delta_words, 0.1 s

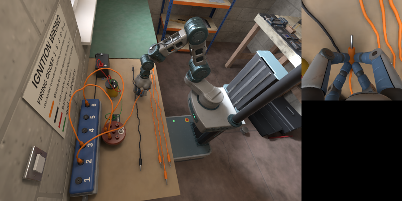R 45 842 612, -6 99 -10, 43 -7 -90, 13, tips 0 -19 155, 19 0 156, 0 13 158, -13 0 158. Base. Camera 1715, 11 83 55, 99 -14 0

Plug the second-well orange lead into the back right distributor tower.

R left 7 up 42 near 38 tipnear 13 cw 2 tipleft 6 close 12t500514493i476500486m500471480r530500480 B500500500
